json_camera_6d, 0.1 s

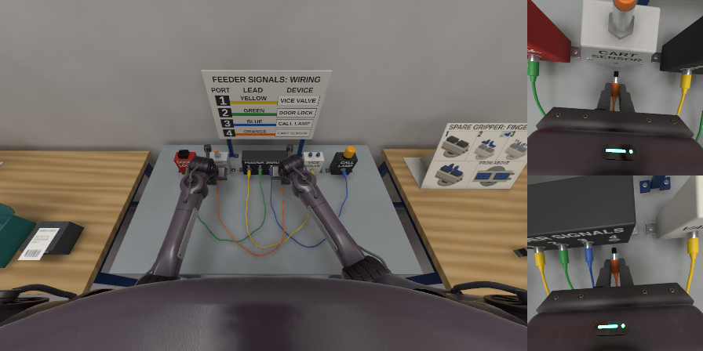R 83 6 809, -3 17 99, 100 2 3, 13. L -199 8 809, 0 17 99, 100 0 0, 13. Base. Head 0 55. Camera 724, 0 -57 -82
{"right": {"position": [0.083, 0.006, 0.809], "rotation": [0.019, -0.986, 0.167, 0.999, 0.024, 0.028], "gripper": 0.013}, "left": {"position": [-0.199, 0.008, 0.809], "rotation": [0.002, -0.985, 0.170, 1.000, 0.002, -0.001], "gripper": 0.013}, "base": [0.000, 0.000, 0.000], "head": [0.000, 0.961]}

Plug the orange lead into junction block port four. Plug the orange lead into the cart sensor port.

{"right": {"position": [0.084, 0.003, 0.812], "rotation": [0.019, -0.986, 0.167, 0.999, 0.024, 0.029], "gripper": 0.000}, "left": {"position": [-0.201, 0.004, 0.813], "rotation": [0.002, -0.985, 0.170, 1.000, 0.002, -0.001], "gripper": 0.000}, "base": [0.000, 0.000, 0.000], "head": [-0.003, 0.961]}
